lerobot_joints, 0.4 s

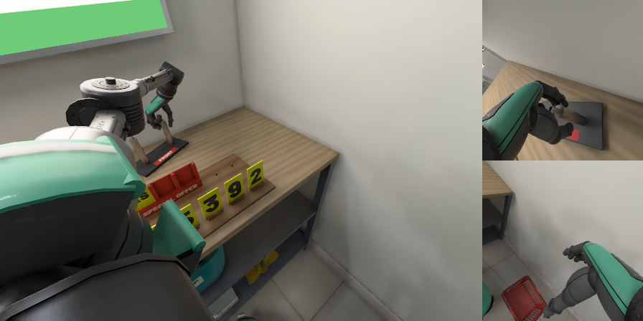R joints 87 114 -19 137 125 -91 28, 248 -292 387, 0 0 -100, 99 17 0, 96, tips 15 -12 123, 21 106 124, 4 106 125, -13 107 122, -28 104 102. L joints 107 74 -116 34 70 -90 102, 312 809 116, 2 0 -100, 78 -63 1, 31, tips 15 -24 124, 23 -70 125, 6 -70 125, -10 -40 66, -22 -40 59. Torso joints 239. Base. Head 48 36. Camera 115 65 479, 46 60 -65, 74 -67 -10
{"right_j1.pos": 86.7, "right_j2.pos": 113.5, "right_j3.pos": -19.2, "right_j4.pos": 137.0, "right_j5.pos": 125.2, "right_j6.pos": -90.9, "right_j7.pos": 27.8, "right_grip.pos": 100, "right_thumb_x.pos": 15.0, "right_thumb_y.pos": -12.0, "right_thumb_z.pos": 123.1, "right_index_x.pos": 21.1, "right_index_y.pos": 105.7, "right_index_z.pos": 124.2, "right_middle_x.pos": 4.0, "right_middle_y.pos": 106.3, "right_middle_z.pos": 125.3, "right_ring_x.pos": -12.5, "right_ring_y.pos": 106.7, "right_ring_z.pos": 121.6, "right_little_x.pos": -28.1, "right_little_y.pos": 104.4, "right_little_z.pos": 102.2, "left_j1.pos": 107.4, "left_j2.pos": 73.7, "left_j3.pos": -116.0, "left_j4.pos": 33.7, "left_j5.pos": 69.6, "left_j6.pos": -89.8, "left_j7.pos": 102.0, "left_grip.pos": 32, "left_thumb_x.pos": 15.4, "left_thumb_y.pos": -24.3, "left_thumb_z.pos": 124.0, "left_index_x.pos": 23.4, "left_index_y.pos": -69.9, "left_index_z.pos": 125.5, "left_middle_x.pos": 6.3, "left_middle_y.pos": -69.8, "left_middle_z.pos": 125.4, "left_ring_x.pos": -9.9, "left_ring_y.pos": -40.3, "left_ring_z.pos": 66.0, "left_little_x.pos": -21.7, "left_little_y.pos": -39.5, "left_little_z.pos": 59.4, "t1.pos": 239.3, "forward.pos": 0.0, "left.pos": 0.0, "turn_left.pos": 0.0, "pan.pos": 47.9, "tilt.pos": 35.9}

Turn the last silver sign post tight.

{"right_j1.pos": 86.7, "right_j2.pos": 113.5, "right_j3.pos": -19.3, "right_j4.pos": 136.9, "right_j5.pos": 125.2, "right_j6.pos": -90.9, "right_j7.pos": 27.8, "right_grip.pos": 100, "right_thumb_x.pos": 14.9, "right_thumb_y.pos": -12.0, "right_thumb_z.pos": 123.1, "right_index_x.pos": 21.1, "right_index_y.pos": 105.6, "right_index_z.pos": 124.3, "right_middle_x.pos": 3.9, "right_middle_y.pos": 106.3, "right_middle_z.pos": 125.3, "right_ring_x.pos": -12.6, "right_ring_y.pos": 106.7, "right_ring_z.pos": 121.6, "right_little_x.pos": -28.2, "right_little_y.pos": 104.3, "right_little_z.pos": 102.2, "left_j1.pos": 107.4, "left_j2.pos": 73.7, "left_j3.pos": -116.0, "left_j4.pos": 33.7, "left_j5.pos": 69.6, "left_j6.pos": -89.9, "left_j7.pos": 101.9, "left_grip.pos": 5, "left_thumb_x.pos": 15.9, "left_thumb_y.pos": -39.4, "left_thumb_z.pos": 120.8, "left_index_x.pos": 23.2, "left_index_y.pos": -60.6, "left_index_z.pos": 123.9, "left_middle_x.pos": 6.3, "left_middle_y.pos": -61.2, "left_middle_z.pos": 123.3, "left_ring_x.pos": -9.9, "left_ring_y.pos": -40.3, "left_ring_z.pos": 64.0, "left_little_x.pos": -20.7, "left_little_y.pos": -39.5, "left_little_z.pos": 57.9, "t1.pos": 239.3, "forward.pos": 0.0, "left.pos": -0.1, "turn_left.pos": 0.0, "pan.pos": 47.8, "tilt.pos": 35.8}
